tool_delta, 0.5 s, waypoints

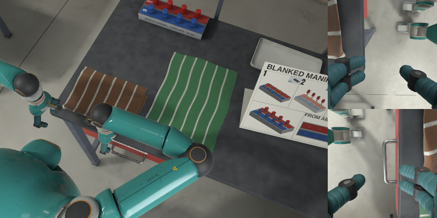R -143 1034 358, 0 100 0, 37 0 93, 45, tips 0 -32 145, 12 31 146, -12 31 146. L -382 1037 451, 0 100 -2, -38 -2 -92, 46, tips 0 32 145, 12 -31 146, -12 -31 146. Base. Camera 1119, 4 90 43, 100 -4 0

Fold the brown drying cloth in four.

R528628500499504433504t500498500i500502500m500502500 L530478498504501433504t500502500i500498500m500498500
